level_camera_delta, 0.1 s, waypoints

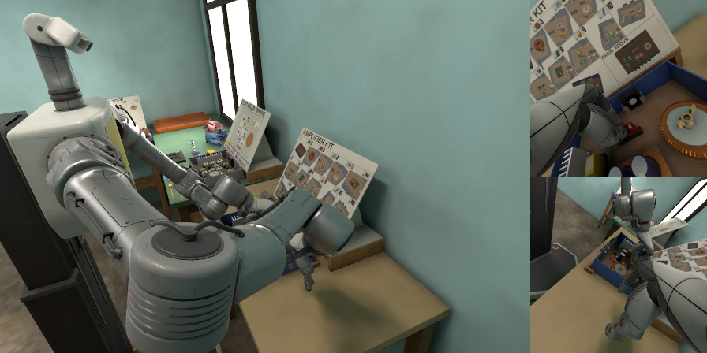R 36 560 568, 0 100 0, -38 0 93, 41, tips 12 11 134, 17 90 135, 7 47 80, -11 44 71. L -34 630 848, 6 100 3, -90 7 -44, 0, tips 17 -43 134, 18 -54 135, 7 -49 67, -11 -47 60. Base. Camera 684, -4 44 90, 100 8 0

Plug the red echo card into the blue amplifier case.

R500500500500500500499t500500500i500500500m500500500r500500500 L500506500500500500500t501476490i505526487m500501501r500500500 B500500500
